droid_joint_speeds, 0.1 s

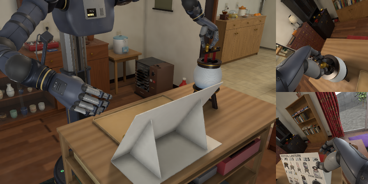R joints 37 52 -20 66 -71 52 -171, 654 -380 326, 18 86 -48, 98 -20 1, 34, tips 15 23 125, 21 71 125, 4 71 125, -12 72 122, -28 74 109. L joints 112 56 -121 108 59 -77 99, 560 339 326, 0 0 -100, -75 -66 0, 16, tips 15 -29 124, 24 -59 126, 6 -60 125, -10 -43 56, -22 -42 51. Torso joints 836. Base. Camera 1157 -756 618, -64 65 -41, 71 70 1

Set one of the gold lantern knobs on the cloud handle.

[-0.01, -0.01, 0.00, -0.01, 0.00, -0.01, -0.02, 0.64, 0.000, 0.000, 0.000, 0.000, 0.000, 0.000, 0.000, 0.000, 0.000, 0.000, 0.000, 0.000, 0.000, 0.000, 0.000, 0.07, 0.56, -0.06, 0.01, 0.25, 1.30, -2.13, 0.99, 0.000, 0.000, 0.000, 0.000, 0.000, 0.000, 0.000, 0.000, 0.000, 0.000, 0.000, 0.000, 0.000, 0.000, 0.000, 0.009, 0.000, 0.000, 0.00]
